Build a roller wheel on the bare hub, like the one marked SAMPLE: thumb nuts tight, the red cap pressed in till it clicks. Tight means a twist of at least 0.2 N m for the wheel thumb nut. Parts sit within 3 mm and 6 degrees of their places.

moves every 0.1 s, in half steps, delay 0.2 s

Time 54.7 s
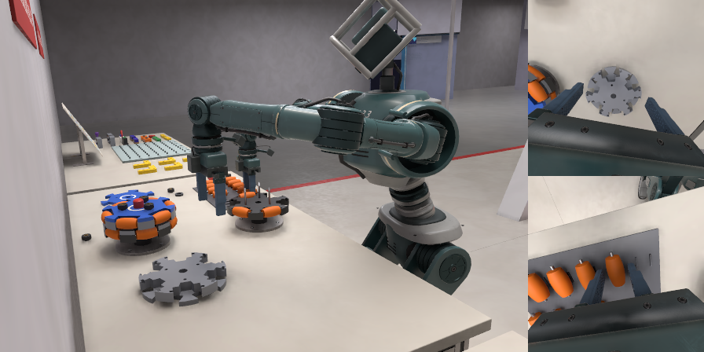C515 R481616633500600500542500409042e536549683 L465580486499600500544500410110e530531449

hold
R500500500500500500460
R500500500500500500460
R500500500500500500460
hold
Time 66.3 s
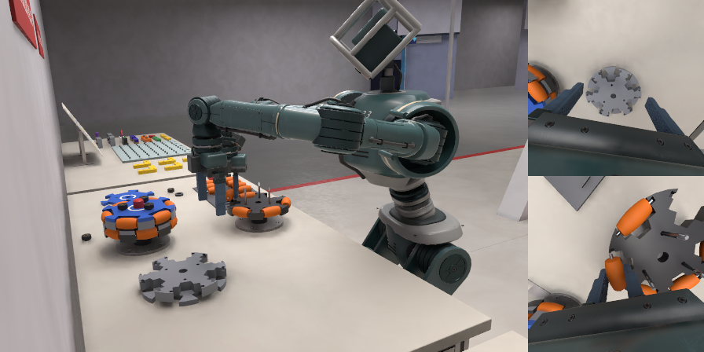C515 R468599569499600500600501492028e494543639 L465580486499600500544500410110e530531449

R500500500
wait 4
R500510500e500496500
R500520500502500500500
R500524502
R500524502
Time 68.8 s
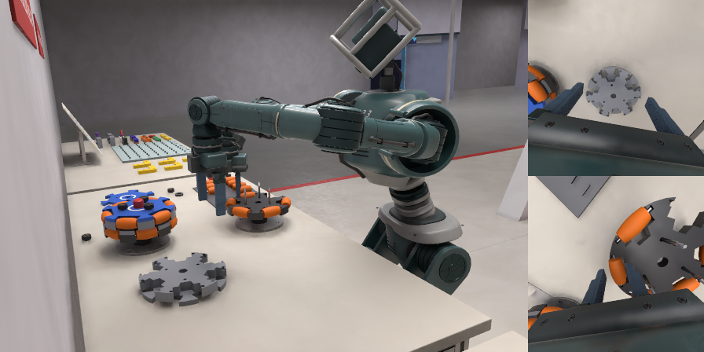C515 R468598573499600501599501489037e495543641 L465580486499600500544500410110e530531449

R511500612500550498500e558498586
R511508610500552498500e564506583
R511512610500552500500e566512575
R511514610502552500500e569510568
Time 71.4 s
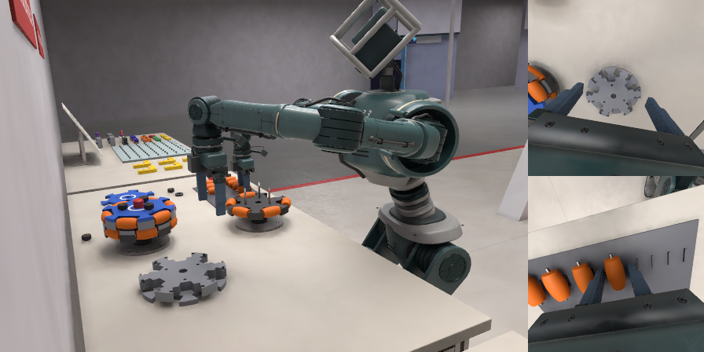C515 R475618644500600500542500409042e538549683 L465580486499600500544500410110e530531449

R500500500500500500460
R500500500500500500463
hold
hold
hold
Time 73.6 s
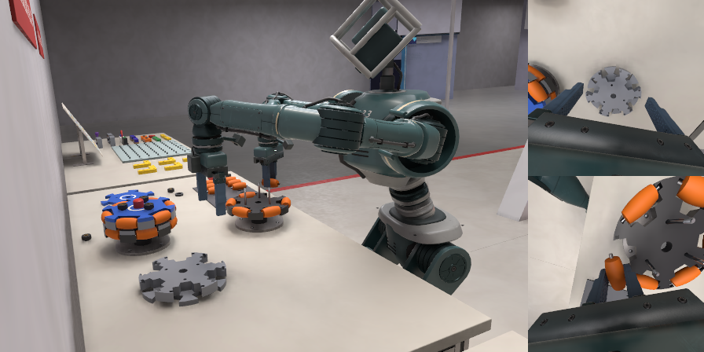C515 R500597588500600501445501416028e508541662 L465580486499600500544500410110e530531449

hold
hold
hold
hold
hold
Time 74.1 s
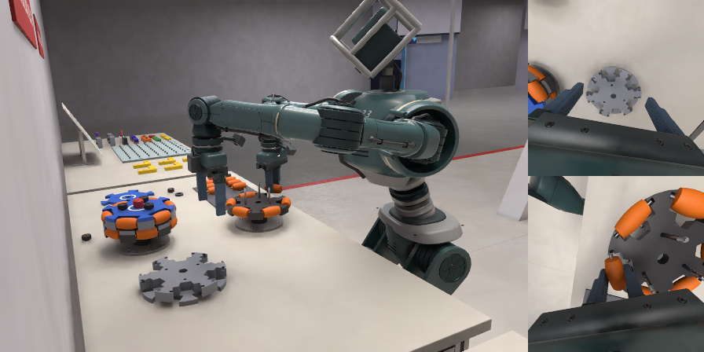C515 R501600584500600501443500418028e506542659 L465580486499600500544500410110e530531449

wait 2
R500508500
R498518500
R498524502498500502500
R498524502
R500520500
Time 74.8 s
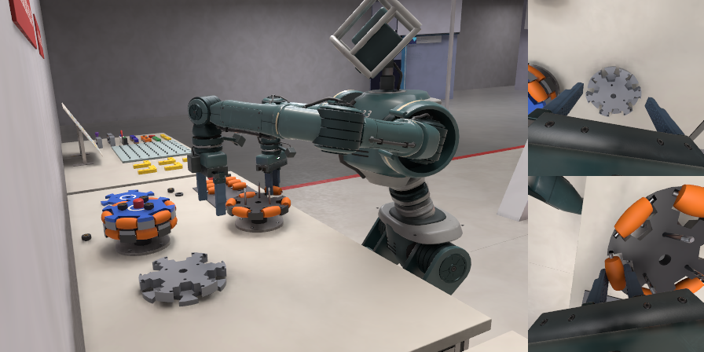C515 R501602584500600501443500418028e506543659 L465580486499600500544500410110e530531449

R500516500
hold
R500502500
hold
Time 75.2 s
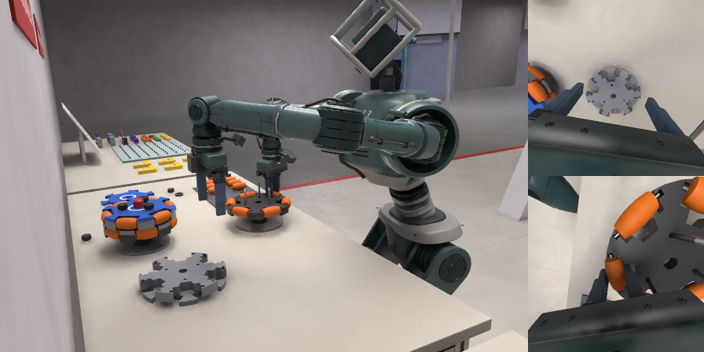C515 R501606585499600500443499418028e506545659 L465580486499600500544500410110e530531449

hold
R500500500500500500514
R500500500500500500509
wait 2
R500490500 L495506497500498500500
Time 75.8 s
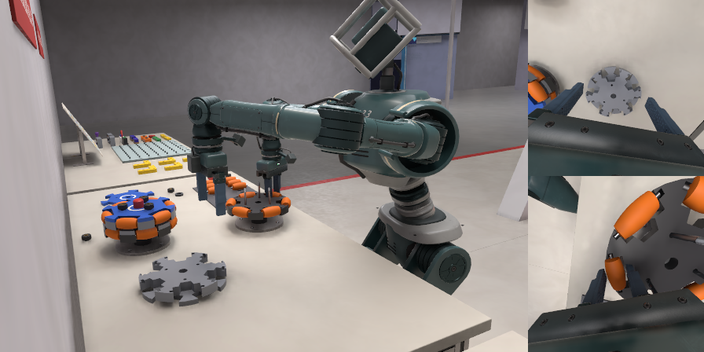C515 R501606585499600500443499418037e506545659 L465580486499600500544500410110e530531449

R500474500 L489518494500492500500
R493462507 L482534487500478502500
R483458523 L473548480502460502500
R468456543 L468554479503448504500
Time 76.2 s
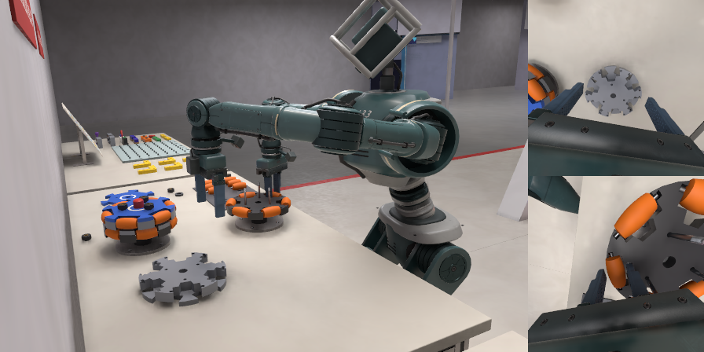C515 R501604585499600500443499418037e506544660 L464581485499600500546500411110e530532449

R452456566 L466554479503444504500
R440458582e555488552 L469552481503442504500
R437460589 L468552479505442503500
R435462591 L468554477505444503500
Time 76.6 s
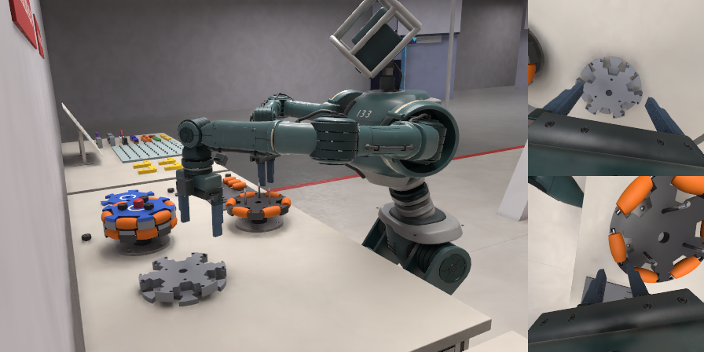C515 R494595593499600500443499418037e513542667 L458592481497600500573503432110e528537450

R435462591 L466558477505448503500
R435464589 L471550482503462504500
R437466587 L479536485500482502500
R449472573 L489520492
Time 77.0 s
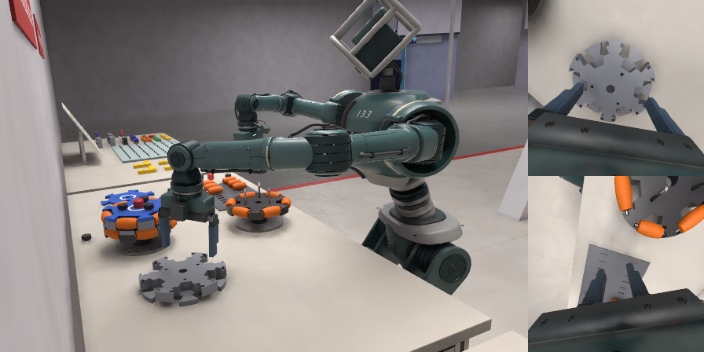C515 R481586613499600500443499418037e523541675 L451604476494600502594506467110e525543453

R465482550502500500500 L493508497500500500500
R480492527
hold
hold
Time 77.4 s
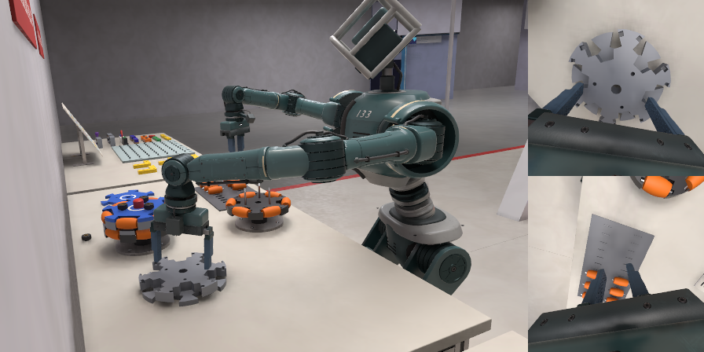C515 R471580628500600500443500418037e526541677 L448609474494600501597506475110e524546455

hold
hold
R500500500
hold
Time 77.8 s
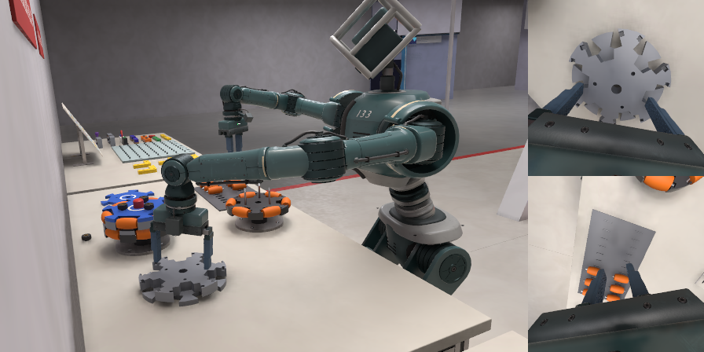C515 R469580629500600500443500418037e525541677 L448609474494600502597506475110e524546455

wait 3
L500506502
L501512504498502500500
L501514504
L501510504
L500506502
hold
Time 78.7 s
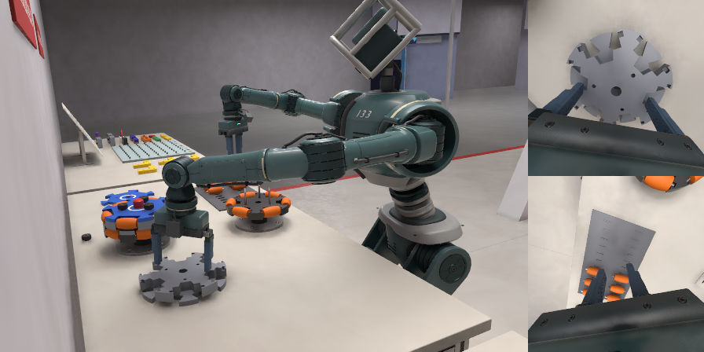C515 R469580629500600500443500418037e525541677 L448611475494600501596506474110e523547455

hold
hold
L500502500
L500504500
L500508500
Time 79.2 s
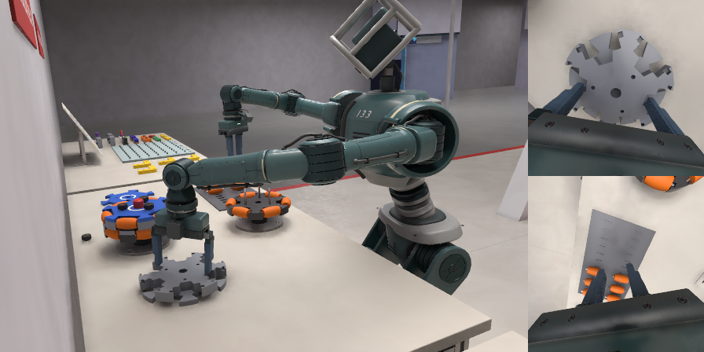C515 R469580629500600500443500418037e525541677 L448612475494600501596506474110e523547455

L500510500
L500508500
L498506500
L496504501
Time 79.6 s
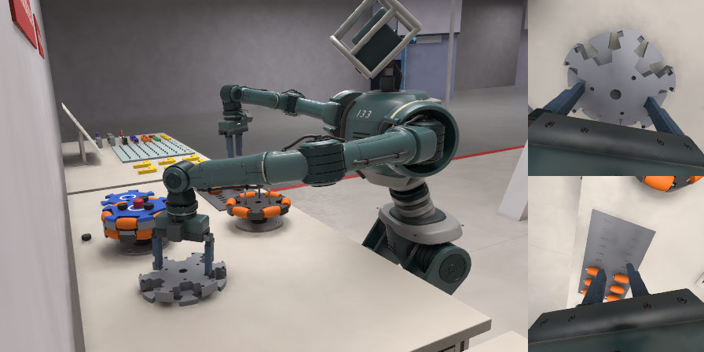C515 R469580629500600500443500418037e525541677 L448613475494600501596506474110e523548455

L496504501500500498500
L498506500
L498508500499500496500
L500510500499500494500
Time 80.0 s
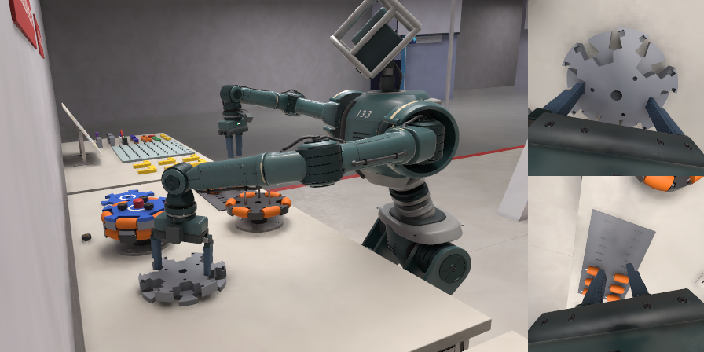C515 R469580629500600500443500418037e525541677 L448614475495600501596505474110e523548456

L500510502497500494500
L500512500497500494500
L500510498
L502510500500500498500
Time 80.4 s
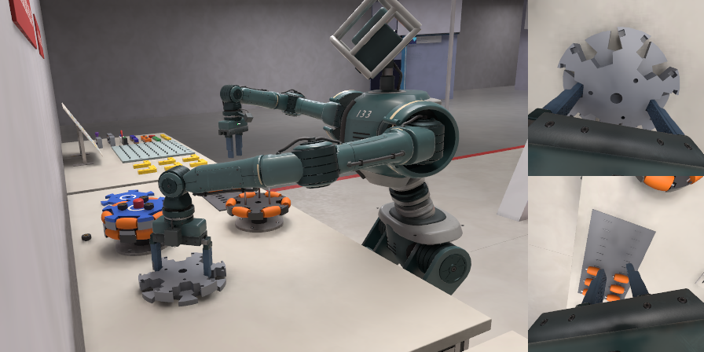C515 R469580629500600500443500418037e525541677 L448616475498600499597501474110e521549459

L502510500500500498500
L502508500
hold
hold
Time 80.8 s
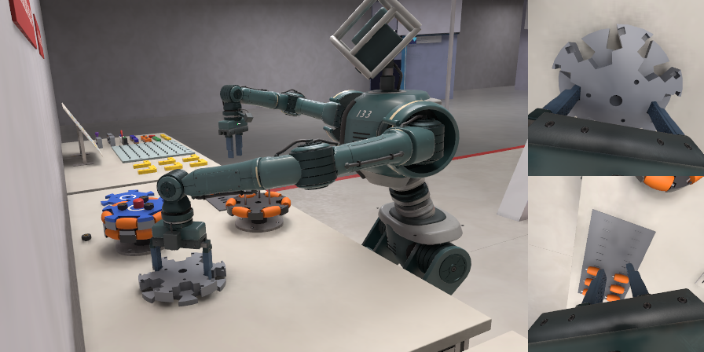C515 R469580629500600500443500418037e525541677 L448618475500600499597499474110e520551461

hold
L500500500500500500460
L500500500500500500460
L500500500500500500460
L500500500500500500490
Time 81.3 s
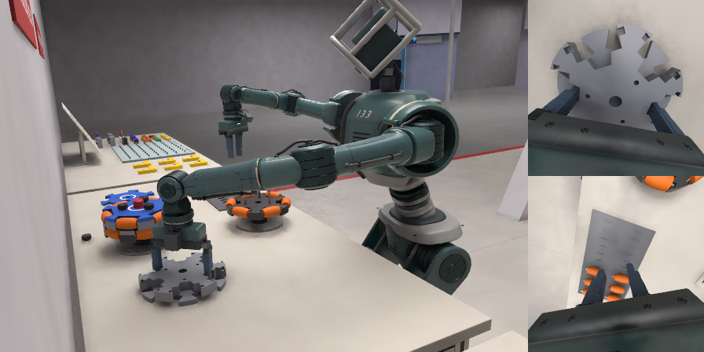C515 R469580629500600500443500418037e525541677 L448619475500600499597499474109e520551461

L500500500500500500490
L500500500500500500490
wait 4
L500484500
L503466506
L510440525500496500500
L522424547500490500500
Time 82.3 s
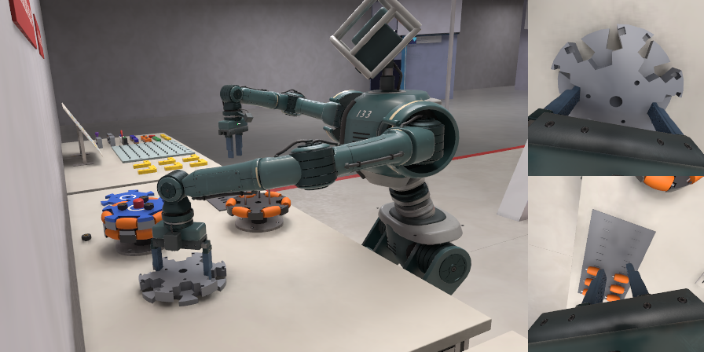C515 R469580629500600500443500418037e525541677 L448618475501600499597499474107e520550461

L528424564500486500500
L534434574500482500500
L539444579502480498500
L539450583502478498500
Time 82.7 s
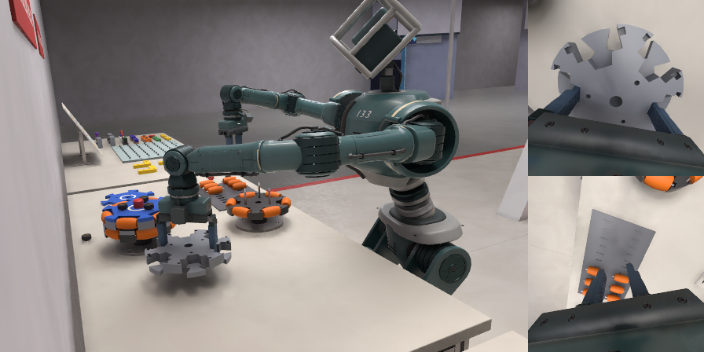C515 R469580629500600500443500418037e525541677 L452604484500600499598500480107e522543458

L540454587500478500500e496466515
L540458587500478500500e495466519
L542460589500478500500
L542464589500476500500
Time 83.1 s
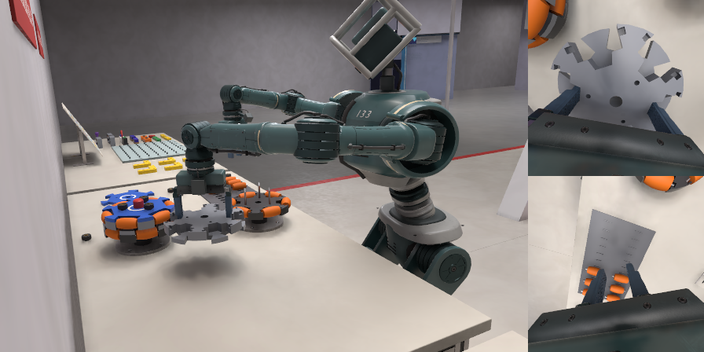C515 R469580629500600500443500418037e525541677 L460594501500600499600500496107e522536460

L540466591502476500500
L540470591502478500500
L542474591500478500500
L542474591500478500500
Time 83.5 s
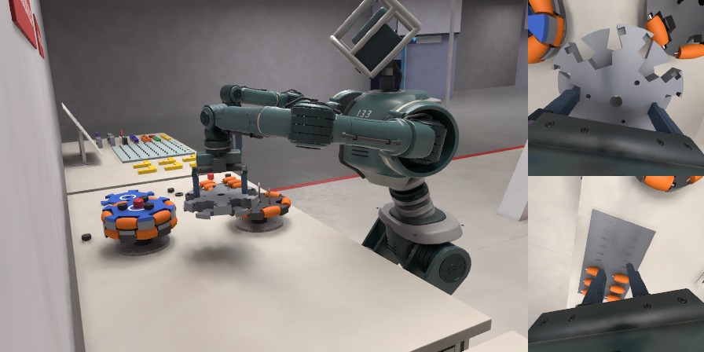C515 R469580629500600500443500418037e525541677 L468586520500600499599500514107e519531466

L543478593500478500500
L545484592500480500500
L543488593500480500500
L543494593502482500500
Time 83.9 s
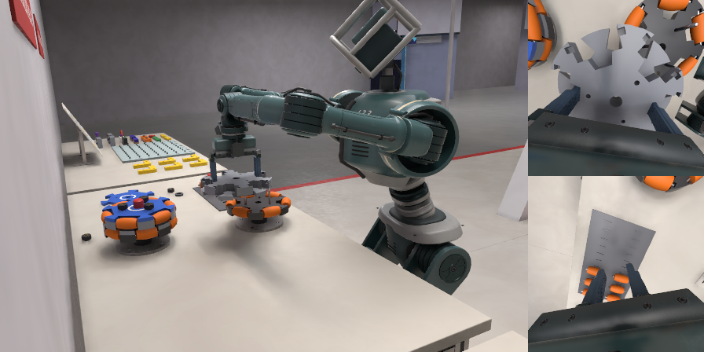C515 R469580629500600500443500418037e525541677 L477582540500600499595500530107e516527476

L540508589502488500500
L537520579500494500500
L524526551
L512526524
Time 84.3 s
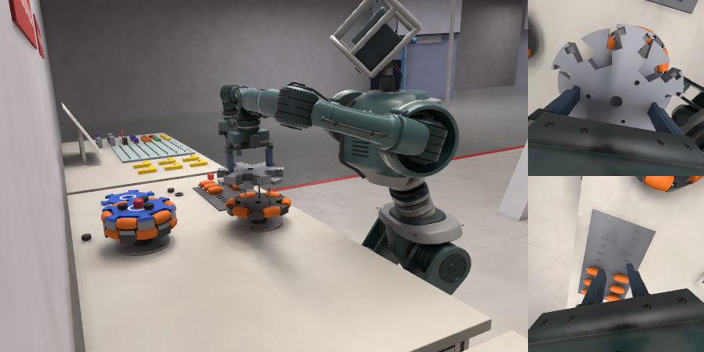C515 R469580629500600500443500418037e525541677 L486581559500600500591500541107e514525490

L503516506502500500500
hold
hold
hold
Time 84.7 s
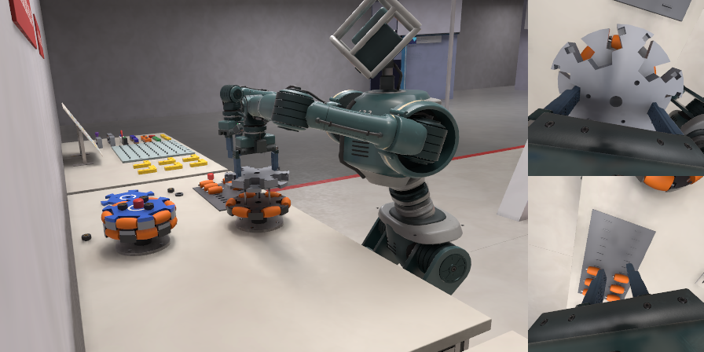C515 R469580629500600500443500418037e525541677 L490586566500600499591500542107e513527496

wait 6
L500500500
L500504500
L500506498
L502506498
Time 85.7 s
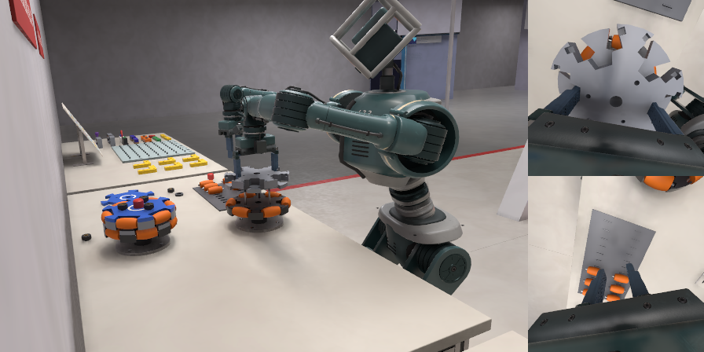C515 R469580629500600500443500418037e525541677 L490587566500600500591500542107e513527495

L500508498
L500508500
L500506500
L500506500500498500500
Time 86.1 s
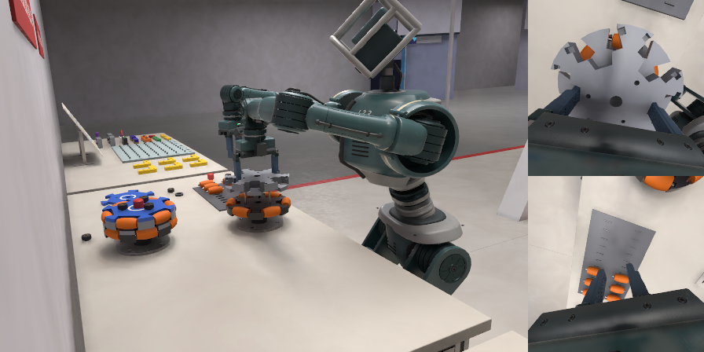C515 R469580629500600500443500418037e525541677 L490588566500600500591500542107e513528495

L500504500
hold
hold
hold
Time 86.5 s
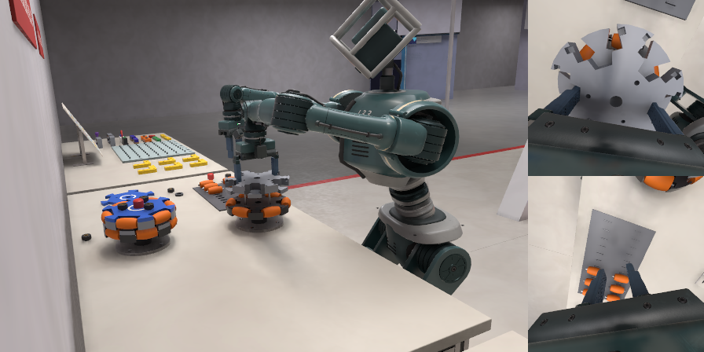C515 R469580629500600500443500418037e525541677 L490590566500600500590500543107e512529495

L500510500
L500526500
L500540498e498512498
L500544498
L500538498
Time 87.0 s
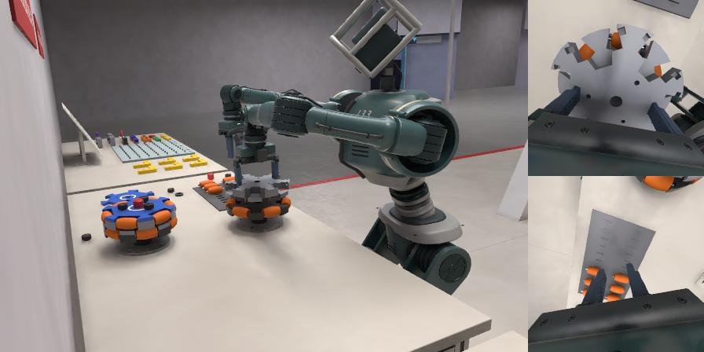C515 R469580629500600500443500418037e525541677 L490594566500600500590500543107e512530495

L498528498
L498514498
hold
hold
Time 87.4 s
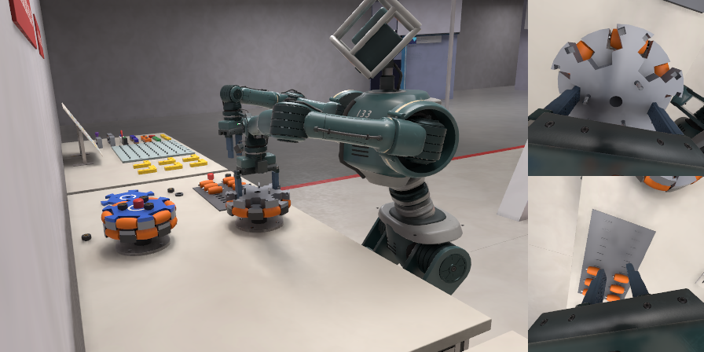C515 R469580629500600500443500418037e525541677 L490601566500600500591500542107e511533495

L500498500500500500500
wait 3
L500500500500500500514
hold
R500500500500500500505
R491512505500492500500 L500494500
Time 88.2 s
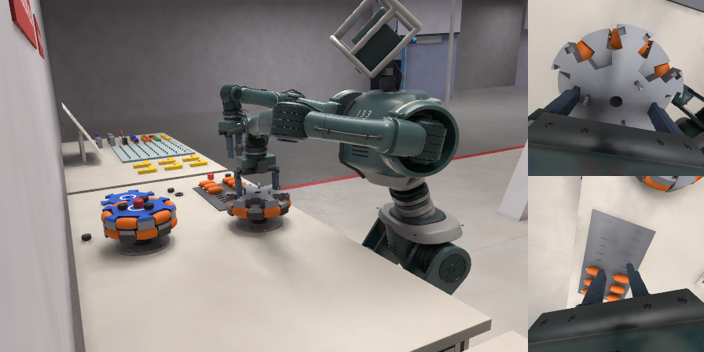C515 R469580629500600500443500418037e525541677 L490601566500600499591501542108e511533496

R480526515500484500500 L500484500502498500500
R469540523500466500500 L500468500
R462548528500446500500 L502454500
R460554530500436500500 L508450485
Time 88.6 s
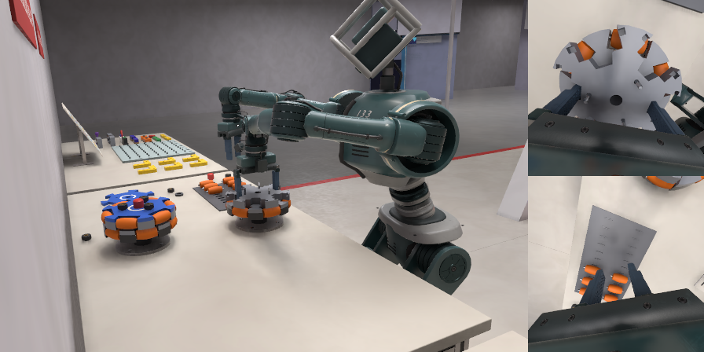C515 R467582631500600500448500415042e525541677 L490600566500600500590500543110e512533496

R460552530500434502500 L513456466
R462550528498434502500 L524462433
R462550528500434500500 L534470408
R460552530500434500500e484508486 L538476393
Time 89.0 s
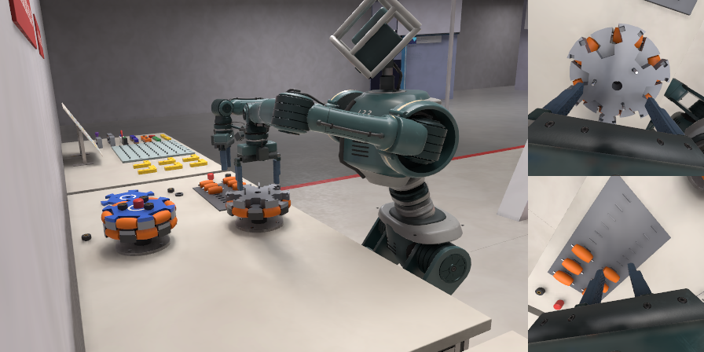C515 R459593637500600500488500401042e523544676 L491590563500600500590500543110e513528491

R456554531500436502500e479508485 L540482391
R464546528500456502500 L542484390
R475536520 L541486388
R485518510 L541488388e567500400
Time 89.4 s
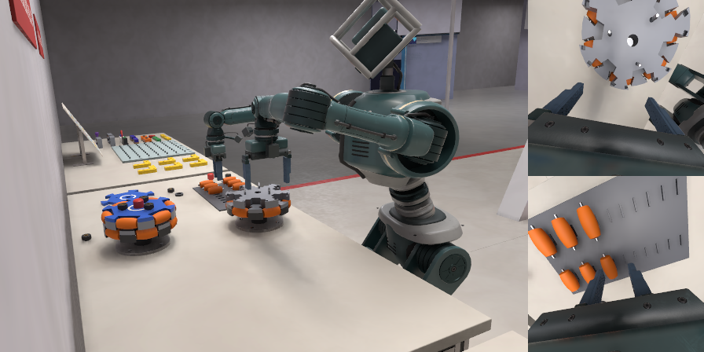C515 R451604643501600500535499406042e519547673 L499585542499600501590500543110e520524470

R494506503 L541490388e576502405
L541492388e585510408
L541492388e592518415
L540492391e597522424
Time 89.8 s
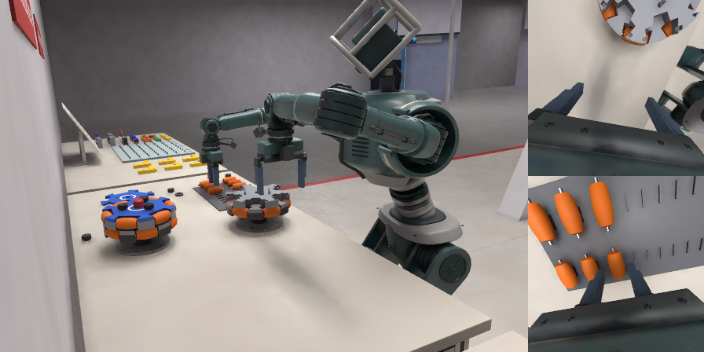C515 R447609646501600500543500410042e517548671 L508582518499600501590500543110e534524448

L538494395
L530496418
L520498446
L508500474
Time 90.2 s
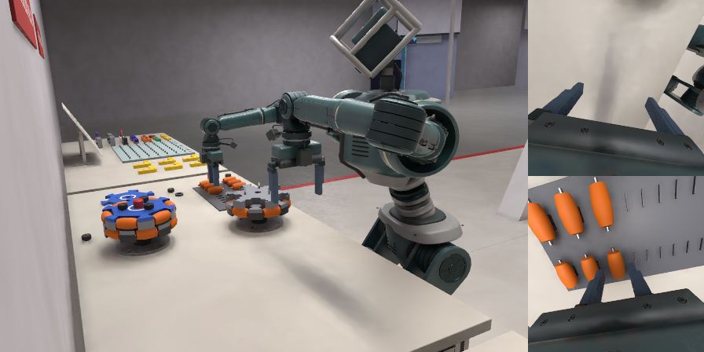C515 R447609646500600500543500410042e517548671 L516580496499600501590500543110e555529431

L502500490
hold
L500500500
hold
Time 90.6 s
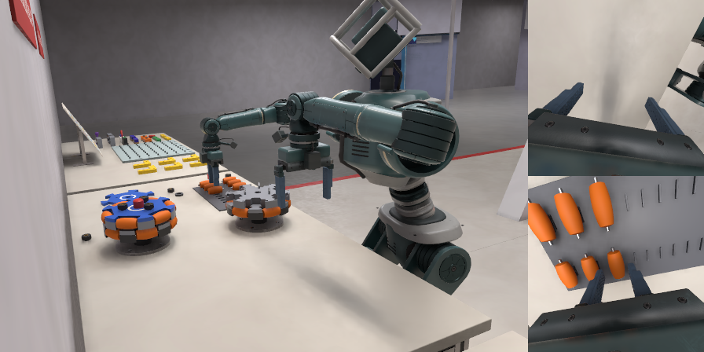C515 R447609646500600500543500410042e517548671 L519580488500600500590500543110e562532427

R502514500
R502532500500502500500
R502540500
R500536500
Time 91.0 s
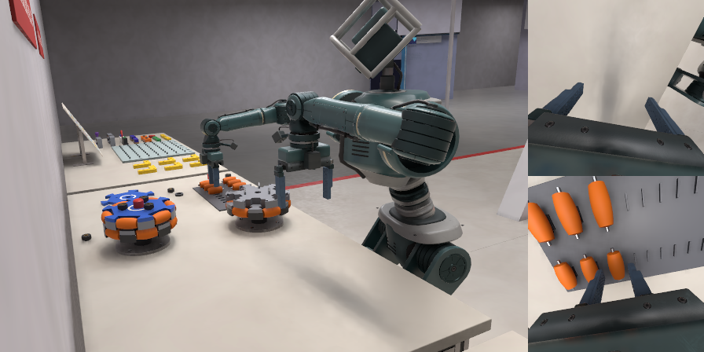C515 R447611646500600500542500409042e517548671 L519580488500600500590500543110e562532427

R500522500
hold
hold
R500500500500500500460
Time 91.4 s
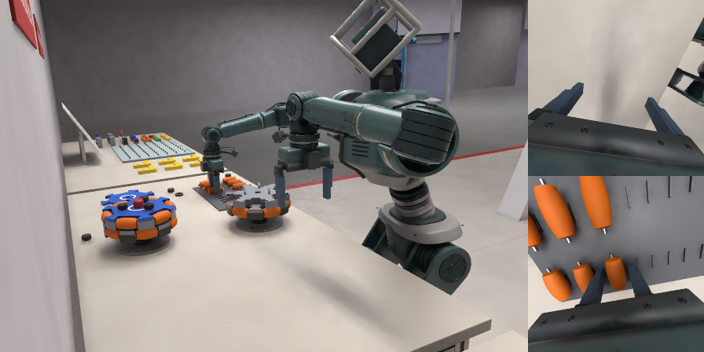C515 R447617646500600500542500409042e517551671 L519580488500600500590500543110e562532427

R500500500500500500460
R500500500500500500460
hold
hold
hold
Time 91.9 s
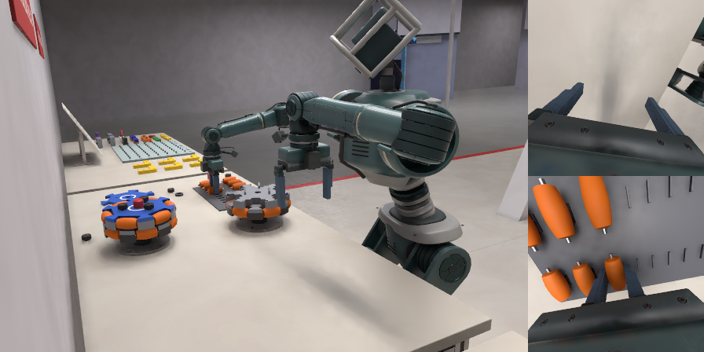C515 R447617646500600500542500409028e517551671 L519580488500600500590500543110e562532427

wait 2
R502484498
R505468491
R513452468500502502500
R523444442500506500500
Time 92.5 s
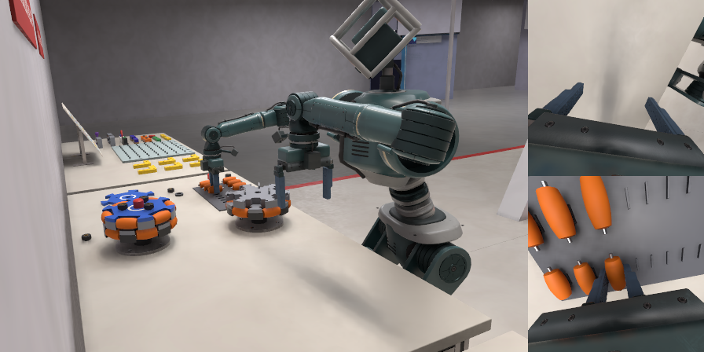C515 R447615646500600500542500409028e517550671 L519580488500600500590500543110e562532427

R530442420500510500500
R536448409500514498500e490480489
R538454407500514498500e484482486
R538458407500516498500e481482483
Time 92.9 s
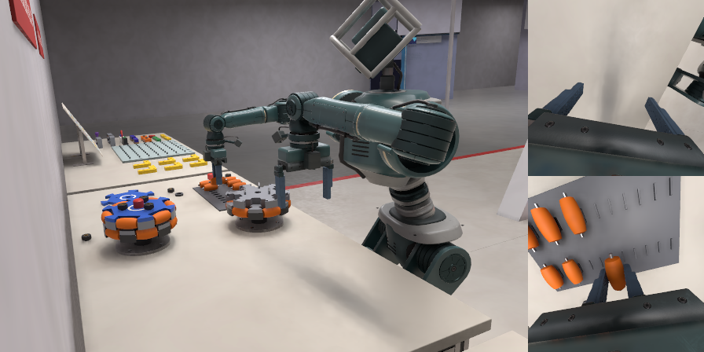C515 R453604633499600500537501407028e518548671 L519580488500600500590500543110e562532427

R538460405498516500500
R539462403498516500500
R539464403500518498500
R539466401500518498500
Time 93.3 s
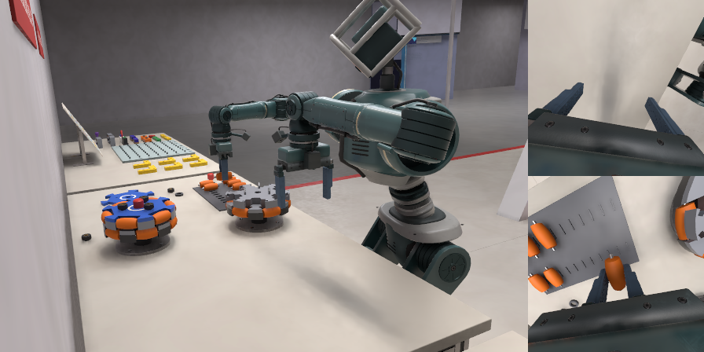C515 R461595612499600500526500403028e513544668 L519580488500600500590500543110e562531427

R539470401500518500500e462478451
R539472401500518500500e463472447
R541474400500518500500
R541476400498516500500
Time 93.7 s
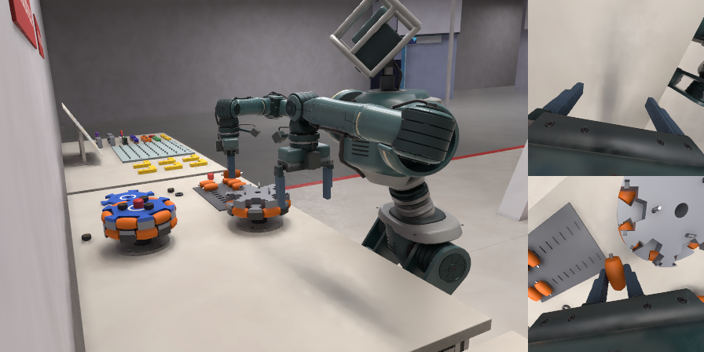C515 R469588591499600501513501401028e506540659 L519580488500600500590500543110e562531427

R541482400498516500500
R541486400500516500500
R541494398500514500500
R539504399498514500500e475490415
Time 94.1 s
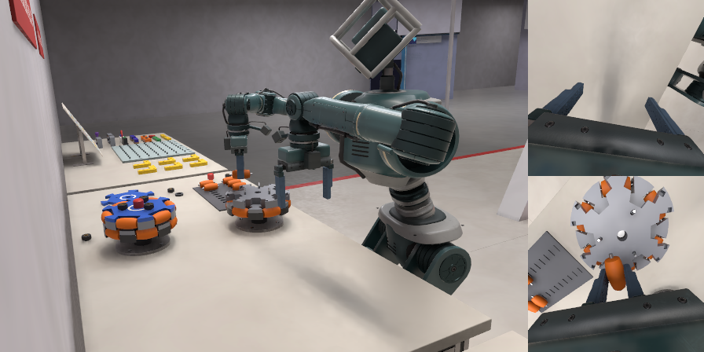C515 R478584570499600500500500400028e498536645 L519580488500600500590500543110e562532427

R535526412e480500424
R529540429500504500500e486508433
R518542457
R507530483
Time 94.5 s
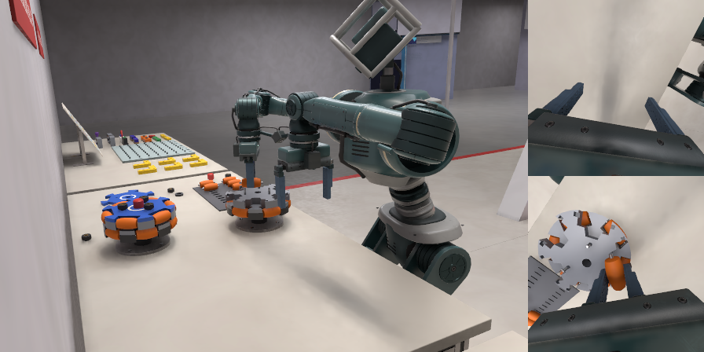C515 R486586550499600500493500400028e492534626 L519580488500600500590500543110e562531427

R502516498
hold
hold
hold
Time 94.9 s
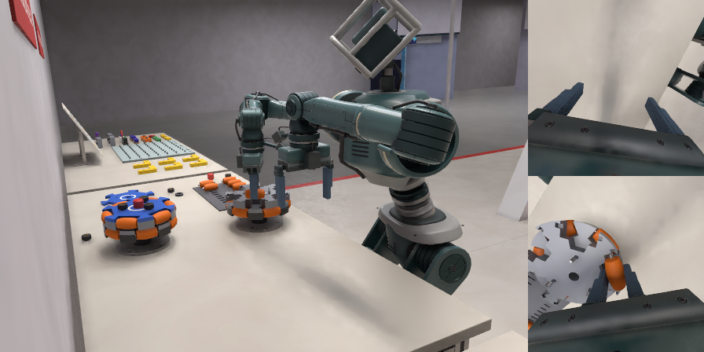C515 R487592546499600500492500400028e491537621 L519580488500600500590500543110e562532427

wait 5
R500508498
R500518498500500498500
R500524498
R500522498
R500518500
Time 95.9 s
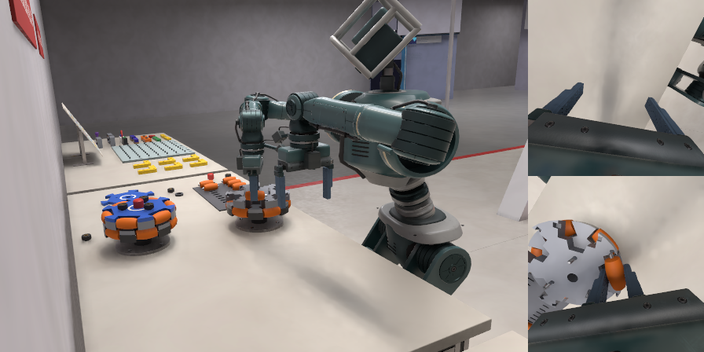C515 R487594546499600501492500400028e490538621 L519580488500600500590500543110e562532427

R500514500
R500510500
R500504500
hold
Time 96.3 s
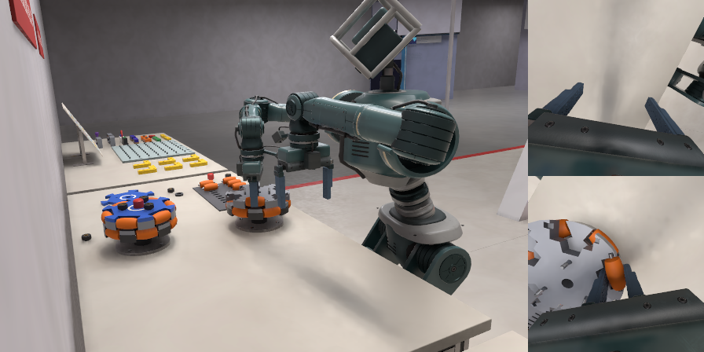C515 R487598546500600500492500400028e490540621 L519580488500600500590500543110e562532427

hold
R500500500500500500515
R500500500500500500509
hold
hold
